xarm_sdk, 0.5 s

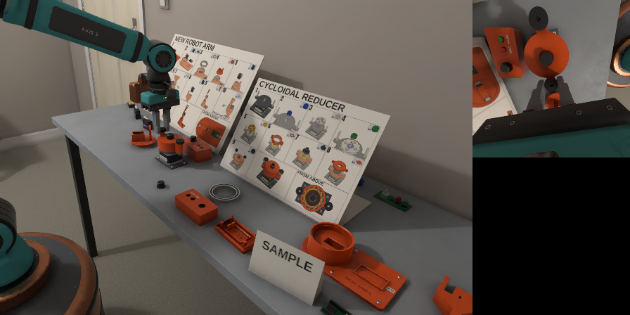R 489 -280 100, 0 0 -100, -95 30 0, 24. Camera -304 -900 508, 81 36 -45, 43 -90 5
arm.set_servo_cartesian([489.1, -280.0, 99.5, 179.9, 0.0, -107.6])
arm.set_gripper_position(188)

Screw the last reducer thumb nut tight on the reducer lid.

arm.set_servo_cartesian([488.9, -279.8, 99.2, 179.8, -0.1, -179.6])
arm.set_gripper_position(3)
